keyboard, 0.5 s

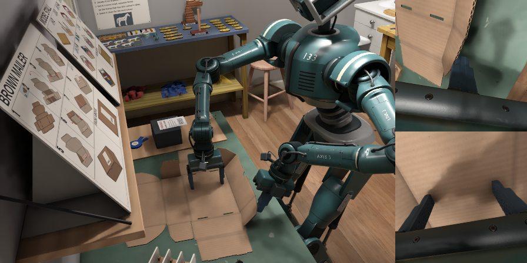R -42 869 1078, 0 100 0, -99 0 -17, 96. L 120 834 899, -45 89 -8, 88 46 14, 0. Base. Camera 884, -4 52 85, 100 9 0

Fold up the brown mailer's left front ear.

R> f1 L> a64 r6 w32 i17 e4 l14
